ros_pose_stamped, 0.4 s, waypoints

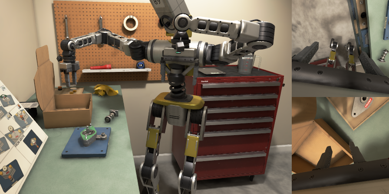R 236 -547 144, 1 0 -100, -100 -4 -1, 46. L 402 103 267, 0 0 -100, 0 -100 0, 110. Base. Camera 1230 305 472, -88 -36 -31, -38 93 1
right_pose: {position: {x: 0.2356, y: -0.5470, z: 0.1437}, orientation: {x: -0.720, y: 0.694, z: -0.001, w: 0.003}}
right_gripper: {position: 0.0460}
left_pose: {position: {x: 0.4015, y: 0.1027, z: 0.2668}, orientation: {x: -1.000, y: -0.001, z: 0.000, w: 0.000}}
left_gripper: {position: 0.1100}
base: {forward: 0.0000, left: 0.0000, turn_left: 0.000}

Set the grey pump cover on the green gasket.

right_pose: {position: {x: 0.1561, y: -0.6325, z: 0.1084}, orientation: {x: -0.818, y: 0.575, z: -0.001, w: 0.000}}
left_pose: {position: {x: 0.4016, y: 0.1028, z: 0.2669}, orientation: {x: -1.000, y: -0.001, z: 0.000, w: 0.000}}
